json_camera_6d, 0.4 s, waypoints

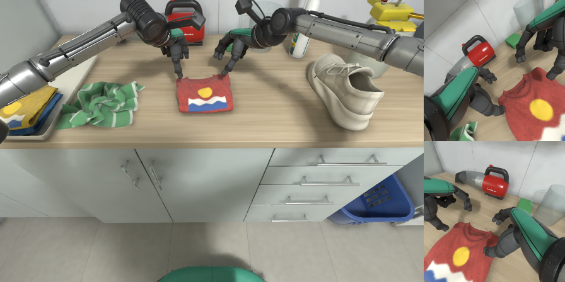R 30 -234 607, -52 56 65, -19 -81 55, 67, tips 15 6 124, 24 88 125, 7 88 125, -10 40 66, -21 39 60. L -89 -228 600, 11 50 86, -6 87 -50, 67, tips 15 -6 125, 24 -88 126, 6 -88 125, -10 -40 66, -21 -39 59. Base. Head 0 46. Camera 1293, 0 -60 -80
{"right": {"position": [0.030, -0.234, 0.607], "rotation": [-0.832, -0.160, -0.532, -0.194, -0.813, 0.548], "gripper": 0.067, "thumb": [0.015, 0.006, 0.124], "index": [0.024, 0.088, 0.125], "middle": [0.007, 0.088, 0.125], "ring": [-0.010, 0.040, 0.066], "little": [-0.021, 0.039, 0.060]}, "left": {"position": [-0.089, -0.228, 0.600], "rotation": [0.992, -0.001, -0.125, -0.062, 0.867, -0.495], "gripper": 0.067, "thumb": [0.015, -0.006, 0.125], "index": [0.024, -0.088, 0.126], "middle": [0.006, -0.088, 0.125], "ring": [-0.010, -0.040, 0.066], "little": [-0.021, -0.039, 0.059]}, "base": [0.000, 0.000, 0.000], "head": [0.001, 0.801]}

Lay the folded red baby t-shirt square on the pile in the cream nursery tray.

{"right": {"position": [0.026, -0.233, 0.614], "rotation": [-0.814, -0.187, -0.550, -0.223, -0.774, 0.593], "gripper": 0.073, "thumb": [0.015, 0.003, 0.124], "index": [0.024, 0.091, 0.125], "middle": [0.007, 0.090, 0.125], "ring": [-0.010, 0.040, 0.066], "little": [-0.021, 0.039, 0.059]}, "left": {"position": [-0.083, -0.228, 0.604], "rotation": [0.994, 0.113, 0.014, -0.092, 0.866, -0.491], "gripper": 0.071, "thumb": [0.015, -0.003, 0.125], "index": [0.024, -0.090, 0.126], "middle": [0.006, -0.089, 0.125], "ring": [-0.010, -0.040, 0.065], "little": [-0.021, -0.039, 0.060]}, "base": [0.000, 0.000, 0.000], "head": [0.002, 0.801]}
